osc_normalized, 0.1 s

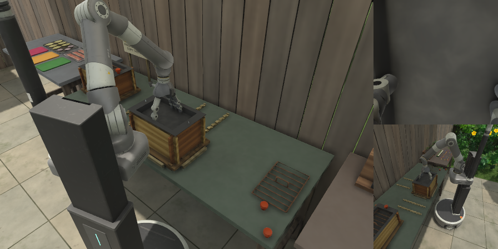R 478 18 220, -13 1 -99, 94 -30 -12, 136, tips 0 -66 183, 30 93 177, 0 93 177, -30 93 179. Base. Camera -545 -602 1016, 72 35 -59, 41 -91 -4

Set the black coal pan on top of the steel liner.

[0.001, 0.000, -0.016, 0.000, 0.000, 0.000, -1.00, 0.000, 0.000, 0.000, 0.000, 0.000, 0.000, 0.000, 0.000, 0.000, 0.000, 0.000, -0.006, 0.000, 0.000, 0.000]
